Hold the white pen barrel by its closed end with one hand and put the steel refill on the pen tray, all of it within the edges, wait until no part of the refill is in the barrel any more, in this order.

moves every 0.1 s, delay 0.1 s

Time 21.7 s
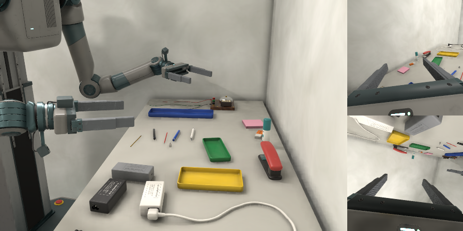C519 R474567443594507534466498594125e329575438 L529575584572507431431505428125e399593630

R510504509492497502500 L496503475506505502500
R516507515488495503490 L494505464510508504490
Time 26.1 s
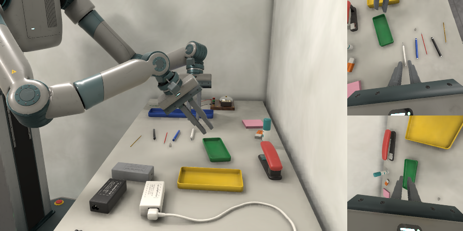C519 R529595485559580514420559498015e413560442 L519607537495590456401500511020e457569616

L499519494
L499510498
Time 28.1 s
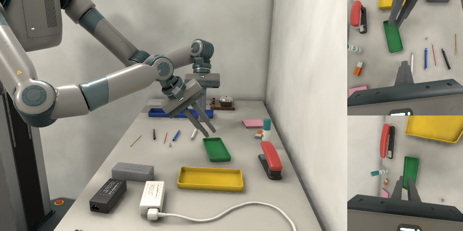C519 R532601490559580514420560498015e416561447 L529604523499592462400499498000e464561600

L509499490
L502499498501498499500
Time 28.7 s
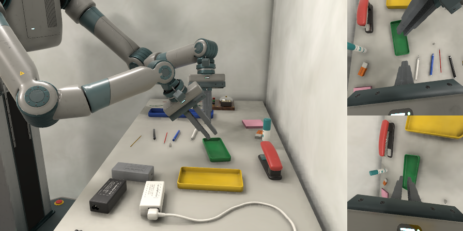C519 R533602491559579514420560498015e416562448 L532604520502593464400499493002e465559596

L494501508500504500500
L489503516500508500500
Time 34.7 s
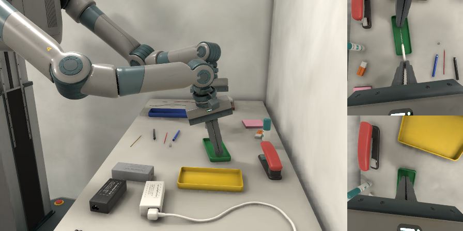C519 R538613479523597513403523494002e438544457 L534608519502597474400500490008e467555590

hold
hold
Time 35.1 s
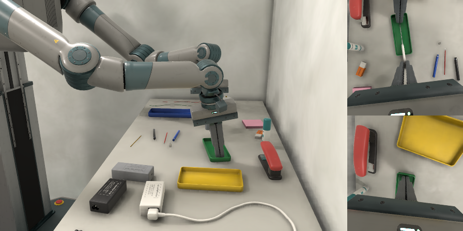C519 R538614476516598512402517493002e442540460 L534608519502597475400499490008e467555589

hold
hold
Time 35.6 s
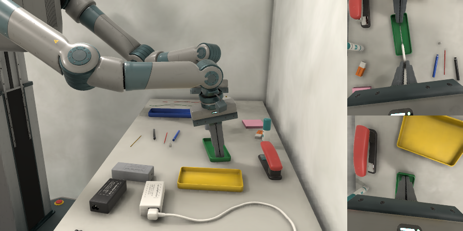C519 R538614476516598512402517493011e442540460 L533608519502597475400499490008e467555590

R498498501
R499495501
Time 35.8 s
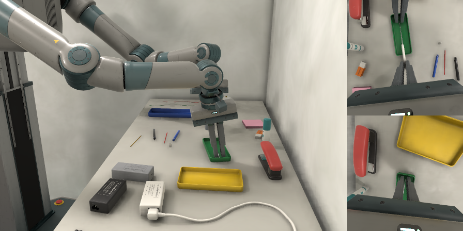C519 R538614476516598512402517493010e441540460 L533608519502597475400499490008e467555590

R499489501
R498478499502499499510
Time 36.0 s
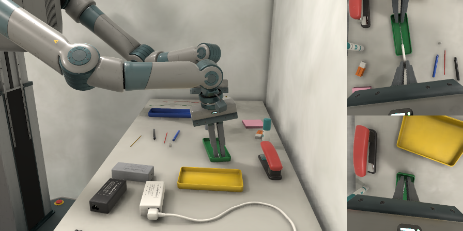C519 R538613476516598512402517493010e441539460 L533608519502597475400499490008e467555590

R496465496505498496500e492499482
R494456492509497493516e483503471
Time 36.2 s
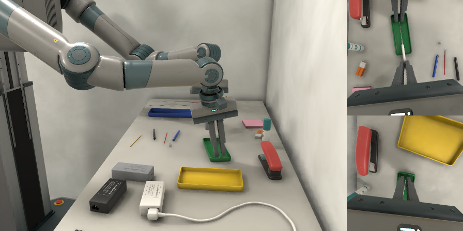C519 R538610476517598513402518493020e440539457 L533608519502597475400499490008e467555590

R492453489512496490500e478506466
R492459489512496490505
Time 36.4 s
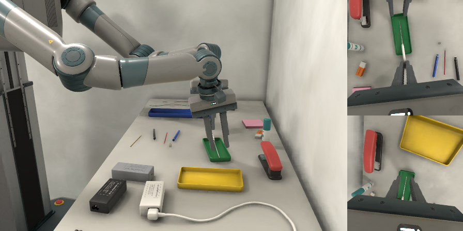C519 R537604475520597517403521492035e438540454 L533608519502597475400499490008e467555590

R493469491510497492500
R495481496506498495500
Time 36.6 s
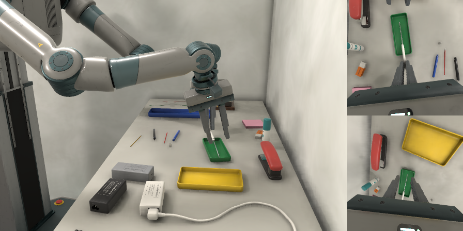C519 R536595472526593526405529492040e433541445 L533608519502597475400499490008e467555590

R497490499
hold
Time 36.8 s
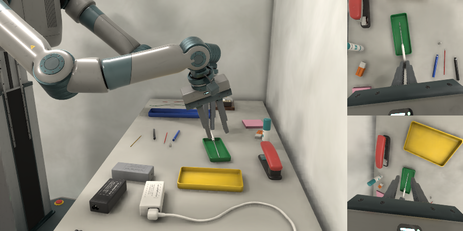C519 R535592471528591530406532492040e431542444 L533608519502597475400499490008e467555590

hold
hold
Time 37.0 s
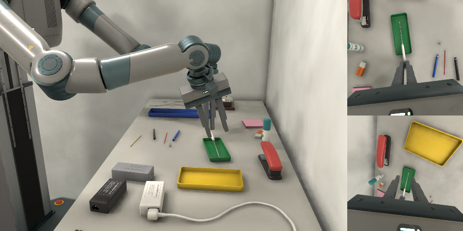C519 R535592471528591530406532492040e431542443 L533608519502597475400499490008e467555590

hold
hold
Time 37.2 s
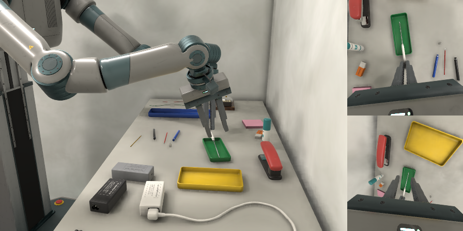C519 R535592471528591530406532492040e431542443 L533608519502597475400499490008e467555590

hold
L499498501501500500500
L499498502503500500500
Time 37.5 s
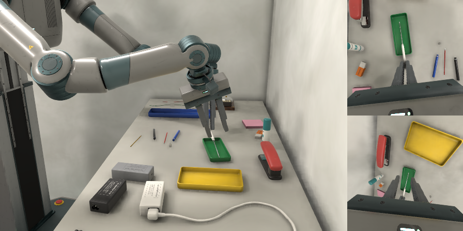C519 R535592471528591530406532492040e431542443 L533608519502597475400499490008e467555589

L499497503507500500500
L499496504510500501500
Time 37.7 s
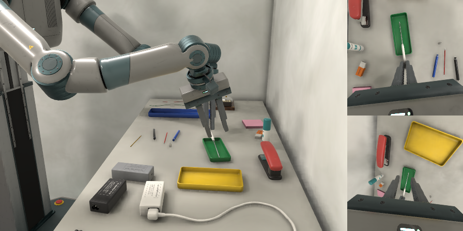C519 R535592471528591530406532492040e431542443 L533608519502597476400499490008e467555589

L499495504513500501500
L499494506515500501500
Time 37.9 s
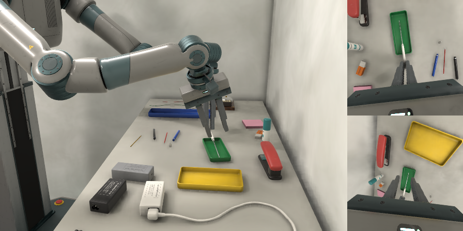C519 R535592471528591530406532492040e431542443 L533608519501598481400500490008e468553587

L499490509514500501500
L498487512512500500500
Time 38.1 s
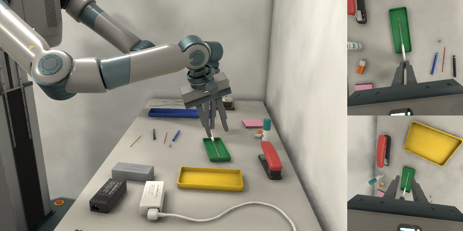C519 R535592471528591530406532492040e431542443 L533607520500599490400499490008e469549584

L498487514
L498489512504500500500
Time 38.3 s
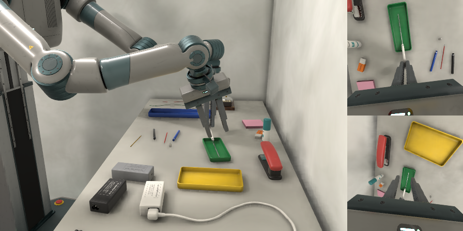C519 R535592471528591530406532492040e431542443 L533605522500600499400500490008e471546581

L499492509
hold
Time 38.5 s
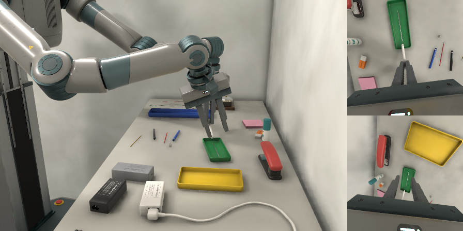C519 R535592471528591530406532492040e431542443 L533603524500600501400500490008e471546582

hold
hold
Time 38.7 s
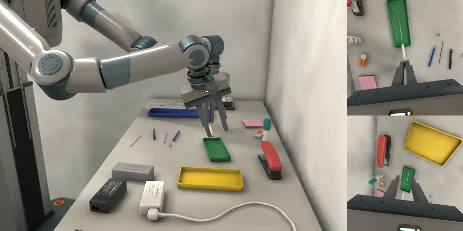C519 R535592471528591530406532492040e431542443 L533603524500600501400500490008e471546582

L496499502498501500500
L493500505495503500500
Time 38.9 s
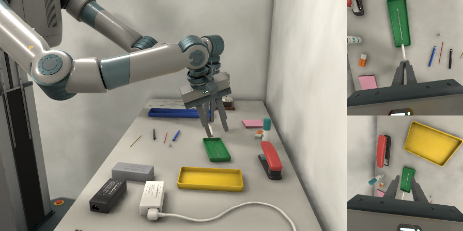C519 R535592471528591530406532492040e431542443 L533603524500600501400500491008e471546582

L488500509490505500500
L483500513486507501500
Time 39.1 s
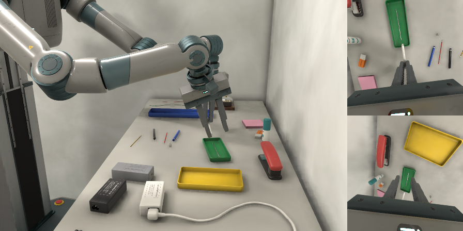C519 R535592471528591530406532492040e431542443 L532603525500600498400500492008e471547584

L478500517483509501500e487531545
L475501519481510501500
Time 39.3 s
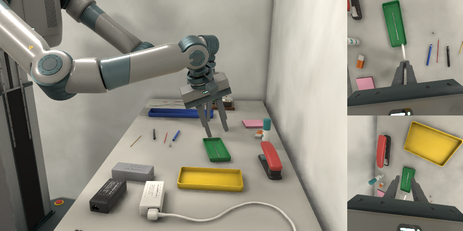C519 R535592471528591530406532492040e431542443 L529603527500599489400499496008e469552590

L474504520481511501500
L475510518482511501500
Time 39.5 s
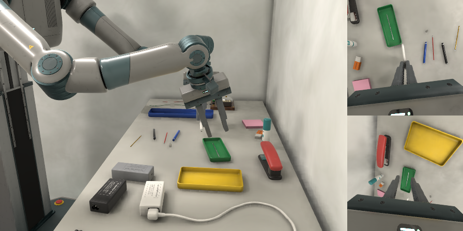C519 R535592471528591530406532492040e431542443 L525603530499598478400499503008e466558598

L482521513487508501500
L490530507492504501500
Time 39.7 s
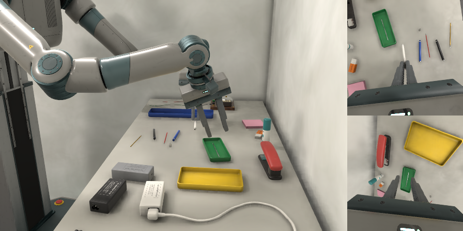C519 R535592471528591530406532492040e431542444 L520606534496594467401500510008e459566609

L496529503
L498522501
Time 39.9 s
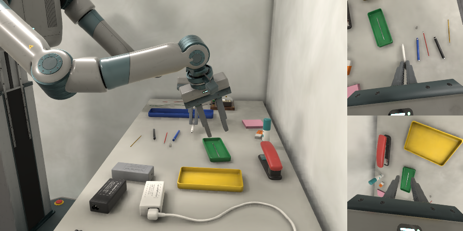C519 R535592471528591530406532492040e431542444 L519612534495593464401499511008e457568610

R499499500 L499511500
hold
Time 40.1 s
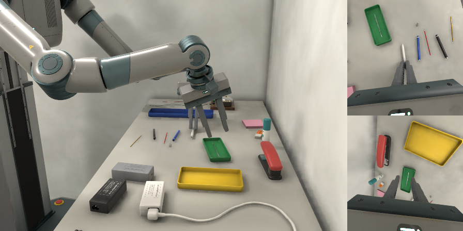C519 R535592471528591530406532492040e431542444 L519614534495593464401499511008e457569610

hold
hold
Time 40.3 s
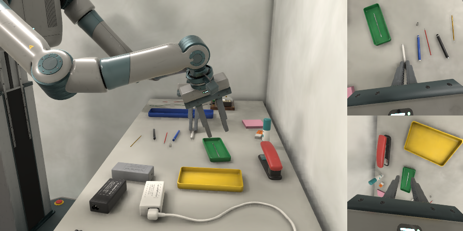C519 R535592471528591530406532492040e431542444 L519615534496593464401500511008e456569610

L499499501500500500510
L499499501500500500508
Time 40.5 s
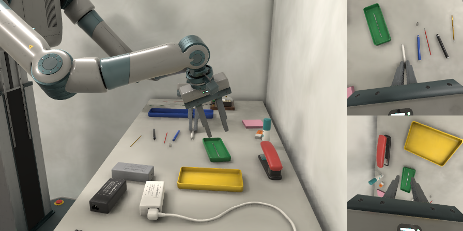C519 R535592471528591530406532492040e431542444 L519615534496593464401500511010e456569610

hold
hold
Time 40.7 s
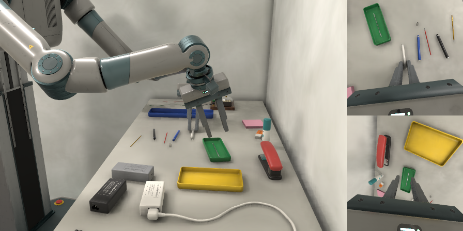C519 R535592471528591530406532492040e431542444 L519615534495593464401499511016e456569610

L499498501
L499493501
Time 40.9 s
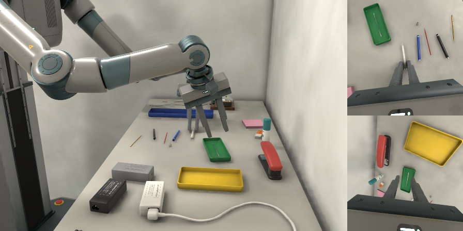C519 R535592471528591530406532492040e431542444 L519615534495593464401499511016e456569610

L499484504500500500512
L498470510
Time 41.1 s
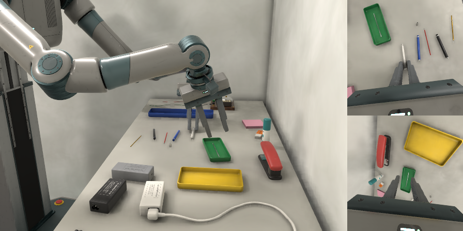C519 R535592471528591530406532492040e431542444 L519613535495593464401499511026e456569610

L497458517500500500518
L495451523e512489519
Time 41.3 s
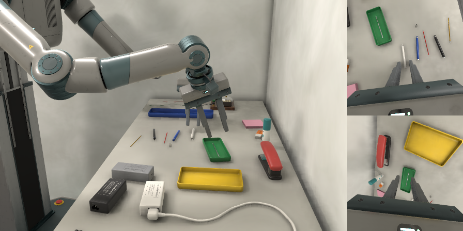C519 R535592471528591530406532492040e431542444 L519609536496593464401500511041e457569611

L494450526500500500506e518483529
L494459522e520479532
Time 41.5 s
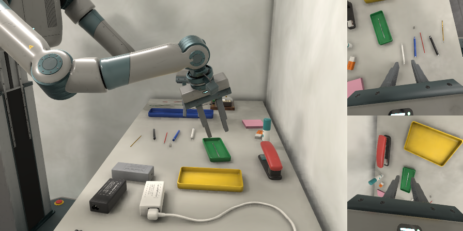C519 R535592471528591530406532492040e431542444 L518601540496593464401500511051e458567614

L495471517e518479528
L497485509e512485517
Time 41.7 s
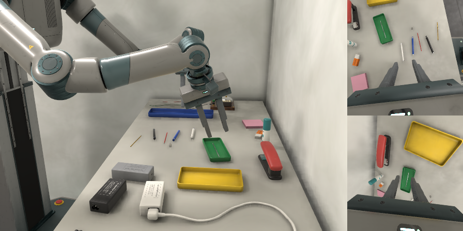C519 R535592471528591530406532492040e431542443 L517594544496593464401500511050e461564620

hold
hold
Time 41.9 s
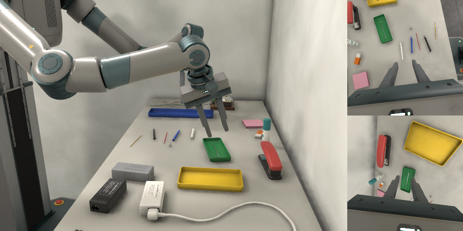C519 R535592471528591530406532492040e431541444 L517591545496593464401500511050e463561624

hold
hold
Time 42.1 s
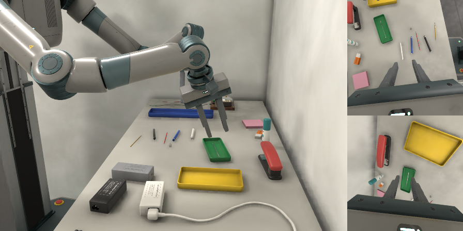C519 R535592471528591530406532492040e431542444 L517591545496593464401500511050e464561625

hold
hold
